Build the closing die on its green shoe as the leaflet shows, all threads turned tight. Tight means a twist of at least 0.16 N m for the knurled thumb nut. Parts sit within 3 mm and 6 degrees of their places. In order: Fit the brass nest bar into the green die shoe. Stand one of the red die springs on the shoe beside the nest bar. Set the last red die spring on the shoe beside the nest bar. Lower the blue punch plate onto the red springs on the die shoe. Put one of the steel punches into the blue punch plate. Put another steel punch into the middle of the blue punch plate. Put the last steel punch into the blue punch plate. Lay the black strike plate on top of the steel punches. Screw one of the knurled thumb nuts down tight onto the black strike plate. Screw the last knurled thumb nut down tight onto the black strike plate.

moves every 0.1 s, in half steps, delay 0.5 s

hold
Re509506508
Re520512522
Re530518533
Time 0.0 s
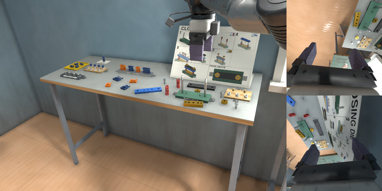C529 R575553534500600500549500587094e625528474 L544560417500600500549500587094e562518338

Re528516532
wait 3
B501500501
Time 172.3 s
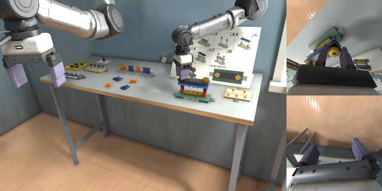C529 R435553367500600500401500516094e468531438 L539605481500600500459500591036e613535504

hold
hold
L500500500500500500500
hold
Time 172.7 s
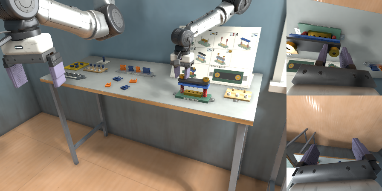C529 R435553367500600500401500516094e468531438 L539605481500600500410500543036e605530520

hold
hold
L500500500500524500500
L498500500500550500500
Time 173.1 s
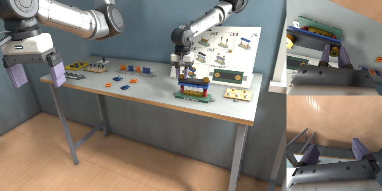C529 R436553367500600500401500516094e468531438 L539605481500600500407500537025e605530520

L498500500500578500500
L498500500500596500500
L498500500500606500500
L498500500500610500500
L498500500500610500500
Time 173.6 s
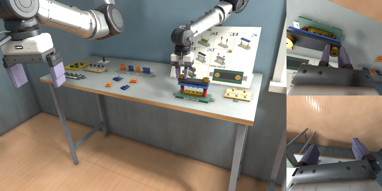C529 R435553367500600500401500516094e468531438 L539605481500600500412500547025e607531516

L498500500500608500500
L498500500500608500500
L498500500500608500500
L498500500500608500500
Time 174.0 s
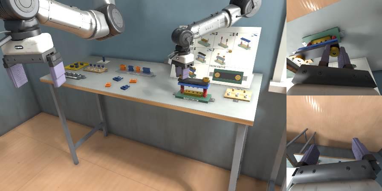C529 R436553367500600500401500516094e468531438 L539605481500600500463500593025e614536500

L498500502500608500500
L498500502500608500500
L498500502500608500500
L500500502500610500500
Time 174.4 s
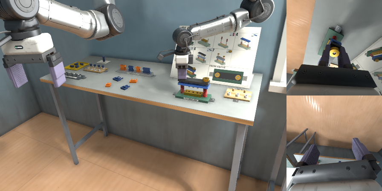C529 R436553367500600500401500516094e468531438 L539605481500600500540500592025e618538483

L500500502500608500500
L500500502500608500500
L500500502500608500500
L500500502500608498500
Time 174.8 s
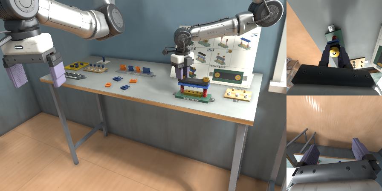C529 R436553366500600500401500516094e468531438 L539605481500600500593500536025e617539467

L500500502500610498500
L500500502500610500500
L500500500500606500500
L498500500500576500500
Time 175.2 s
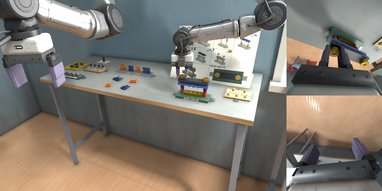C529 R435553366500600500401500516094e468531438 L539606481500600500591500459025e612539451

L498500500500542500500
hold
hold
hold
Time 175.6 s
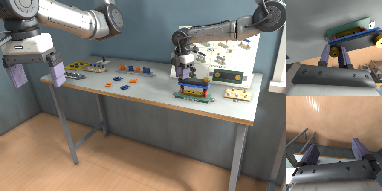C529 R436553367500600500401500516094e468531438 L539606481500600500536500407028e604537436

L498500500500530500500
L498500500500558500500
L498500500500560500500
L500500500500550500500
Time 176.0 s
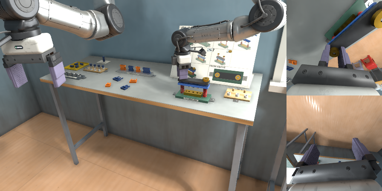C529 R436553367500600500401500516094e468531438 L539606481500600500509500400026e601536433

L500500500500530500500
hold
hold
L500500500500504500512
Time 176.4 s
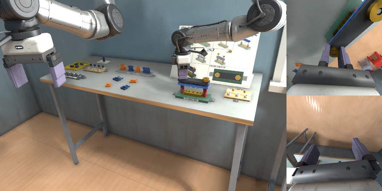C529 R436553367500600500401500516094e468531438 L539606481500600500485500401027e595535427

hold
hold
hold
hold
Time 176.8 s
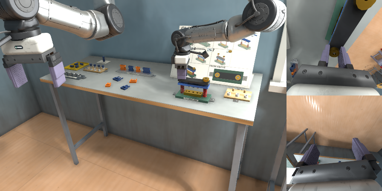C529 R436553367500600500401500516094e468531438 L539606481500600500469500405027e593534425

hold
hold
hold
L500488500
L500474500
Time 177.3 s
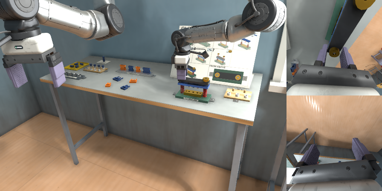C529 R435553367500600500401500516094e468531438 L539606481500600500468500405039e593534425

L500452500
L500436500500500498531
L500434500
L500444500500500500500
L500460500
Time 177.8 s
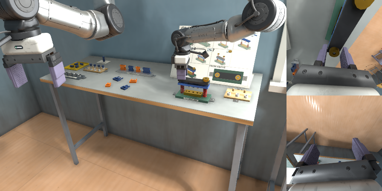C529 R435553367500600500401500516094e468531438 L539604481500600500468500405039e593534424

L500476500
L500488500
hold
hold
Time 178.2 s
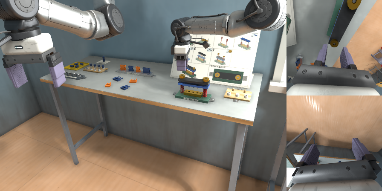C529 R435553367500600500401500516094e468531438 L539592481500600500468500405040e593532421

hold
hold
hold
hold
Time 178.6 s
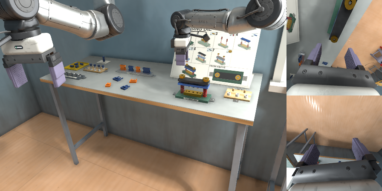C529 R435553367500600500401500516094e468531438 L539587481500600500468500405070e593531421

hold
hold
hold
hold
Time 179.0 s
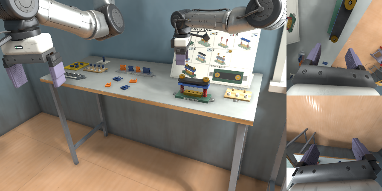C529 R435553367500600500401500516094e468531438 L539587481500600500468500405070e593531421

hold
hold
hold
hold
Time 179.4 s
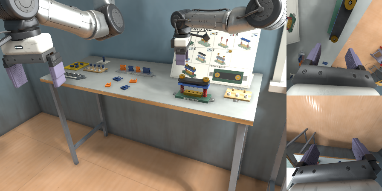C529 R435553367500600500401500516094e468531438 L539587481500600500468500405070e593531421

done
